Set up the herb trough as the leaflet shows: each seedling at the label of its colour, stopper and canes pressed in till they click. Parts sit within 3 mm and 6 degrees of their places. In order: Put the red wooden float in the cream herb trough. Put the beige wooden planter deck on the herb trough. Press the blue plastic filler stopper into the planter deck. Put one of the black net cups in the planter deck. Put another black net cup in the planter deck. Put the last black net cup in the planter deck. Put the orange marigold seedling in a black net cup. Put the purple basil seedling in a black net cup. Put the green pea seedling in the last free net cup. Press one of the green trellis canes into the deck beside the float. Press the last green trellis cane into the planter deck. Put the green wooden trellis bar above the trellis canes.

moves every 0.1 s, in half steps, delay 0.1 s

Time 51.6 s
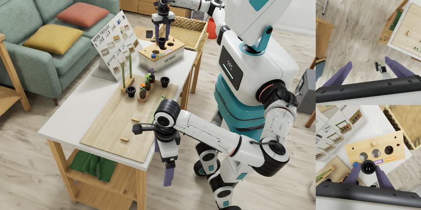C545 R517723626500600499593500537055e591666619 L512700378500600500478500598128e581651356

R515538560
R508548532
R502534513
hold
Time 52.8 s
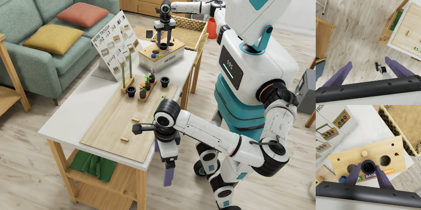C545 R519742635500600500593500536055e593667619 L512700378500600500478500598128e581651356

R500512500500500500509
hold
hold
hold
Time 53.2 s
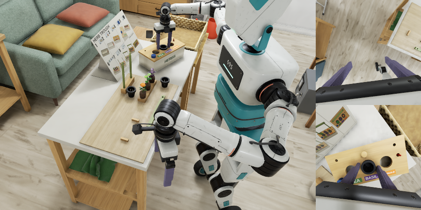C545 R519743635500600500593500536064e592667619 L512700378500600500478500598128e581651356

hold
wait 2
R499472499
R497442494
R488434475500496500500e496506499
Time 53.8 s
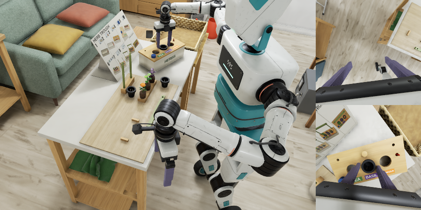C545 R519737634500600500593501536064e593666619 L511700378500600500478500598128e581651356

R477444454500492500500
R463468428499488499500
R455492413500486497500
R452504404500486500500
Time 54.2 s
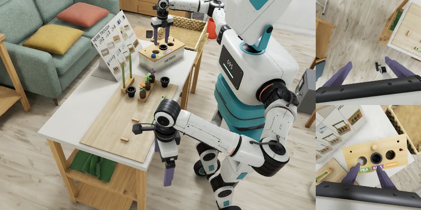C545 R512730620500600500590500543064e587666618 L512700378500600500478500598128e581651356

R452506402500486500500
R452504402500484500500
R449504402499484501500
R449506402497484500500
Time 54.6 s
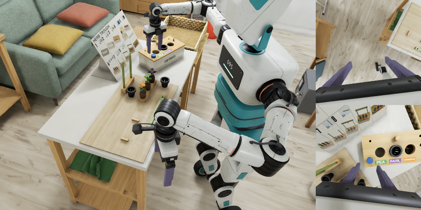C545 R501731598500600500585500553064e574664617 L512700378500600500478500598128e581651356

R450506403499484499500
R450504403500484500500
R450504403499486501500
R450504403499486501500e425492461
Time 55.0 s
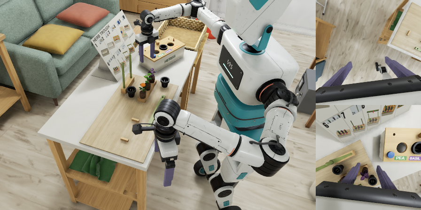C545 R489732575501600500577500564064e558664611 L512700378500600500478500598128e581651356

R450504403499484501500e423490454
R449504402499484501500e423492448
R450506403499484501500e425498442
R452510407499484501500e429500438
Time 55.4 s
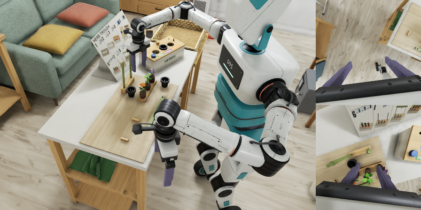C545 R480733556501600500570500571064e541662599 L511700378500600500478500598128e581650356

R457516414499486501500e439502439
R466540434499490501500
R477564457500494503500
R489574479
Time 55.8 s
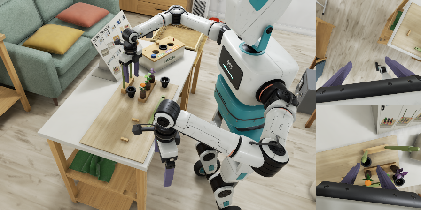C545 R472744540500600500564500577064e530665588 L511700378500600500478500598128e581651356

R497566494500498500500
R500540500
R500514500499500501500
hold
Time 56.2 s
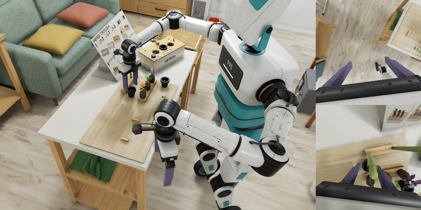C545 R472751540500600500563500577064e529668586 L511700378500600500478500598128e581651356

hold
R500510500
R501522501
R501526501
